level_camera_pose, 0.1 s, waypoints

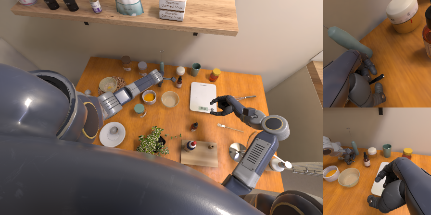R 238 560 248, -65 75 11, 15 -1 99, 19, tips 15 23 124, 15 71 126, 6 43 74, -10 40 66, -21 39 59. L -7 787 544, 0 100 -1, -13 -1 -99, 9, tips 17 -30 106, 18 -64 107, 6 -43 74, -10 -40 66, -21 -39 59. Base. Head 22 66. Camera 782, 0 91 41, 100 0 0
R559640312435575511515499599019t500500500i500500500m500500500r500500500l500500500 L498697386500600499487499401009t500500500i500500500m500500500r500500500l500500500 B500500500 E500500

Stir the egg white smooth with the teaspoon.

R560640312435575511515499599020t500499500m500500499r500501499l501500500 L498697386500600500487500401009r500500499
